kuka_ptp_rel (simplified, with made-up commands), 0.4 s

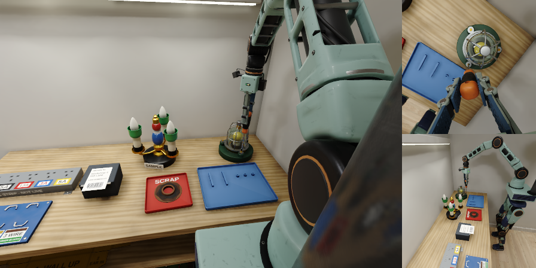R joints 8 43 -6 79 4 58 -64, 604 -115 234, 0 0 -100, 76 -65 0, 31. Torso joints 455. Base. Camera -87 187 580, 85 -13 -51, -14 -99 2

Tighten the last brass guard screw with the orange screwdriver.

PTP_REL {A1 -7.50, A2 1.21, A3 -12.45, A4 -0.03, A5 10.50, A6 1.31, A7 44.14}
GRIP(0.3)
